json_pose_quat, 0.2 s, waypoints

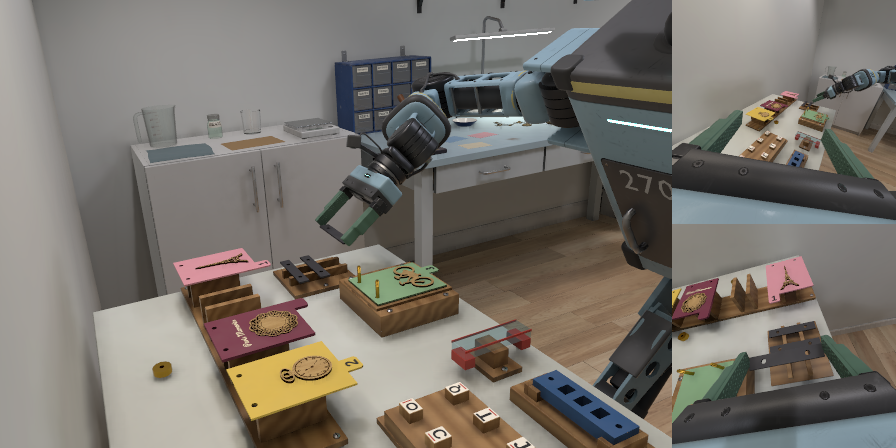R 518 -345 96, 78 1 -62, 2 -100 0, 99. L 432 292 286, 47 -87 -13, -88 -45 -17, 110. Base. Camera 890 516 451, -37 -86 -35, -91 42 -6
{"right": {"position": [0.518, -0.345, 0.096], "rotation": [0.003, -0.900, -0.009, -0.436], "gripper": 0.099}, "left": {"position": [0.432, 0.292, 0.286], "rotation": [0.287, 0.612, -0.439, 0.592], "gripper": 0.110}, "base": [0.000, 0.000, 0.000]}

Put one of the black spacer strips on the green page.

{"right": {"position": [0.523, -0.300, 0.108], "rotation": [0.001, -0.900, -0.005, -0.436], "gripper": 0.089}, "left": {"position": [0.433, 0.292, 0.285]}}
